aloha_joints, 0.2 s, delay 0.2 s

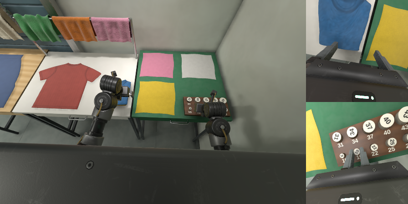R joints -6 5 -5 111 4 -76 7, 468 -270 857, 48 -4 -88, -7 -100 0, 18. L joints 9 2 -14 106 2 -98 12, 506 196 903, 29 0 -96, 0 -100 0, 110. Torso joints 886. Base. Camera 116 2 1563, 47 2 -88, 4 -100 0
[0.157, 0.040, -0.241, 1.856, 0.035, -1.709, 0.209, 1.00, -0.105, 0.086, -0.086, 1.932, 0.063, -1.325, 0.119, 0.16, 0.886, 0.000, 0.000, 0.000]

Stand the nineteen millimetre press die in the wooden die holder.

[0.156, 0.040, -0.240, 1.856, 0.035, -1.709, 0.209, 1.00, -0.105, 0.086, -0.086, 1.922, 0.064, -1.314, 0.119, 0.12, 0.886, 0.000, 0.000, 0.000]
